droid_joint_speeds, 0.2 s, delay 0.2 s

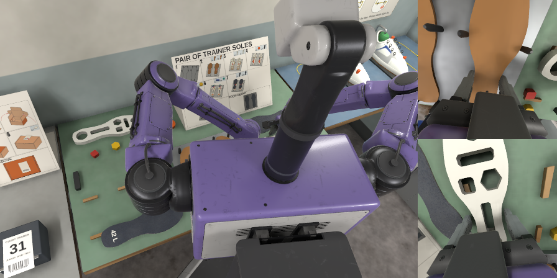R joints 102 44 43 108 65 53 -54, 462 -212 21, 12 4 -99, -95 -29 -12, 75. L joints 98 3 53 105 -76 -62 135, 343 -30 27, 1 0 -100, 30 -95 0, 57. Torso joints 823. Base. Camera -231 190 968, 60 -10 -79, -10 -99 5

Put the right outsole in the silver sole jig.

[0.00, 0.00, 0.00, -0.01, 0.01, 0.00, -0.01, 0.63, -0.01, 0.00, 0.00, -0.02, 0.04, 0.00, 0.00, 0.27, 0.000, 0.000, 0.000, 0.00]
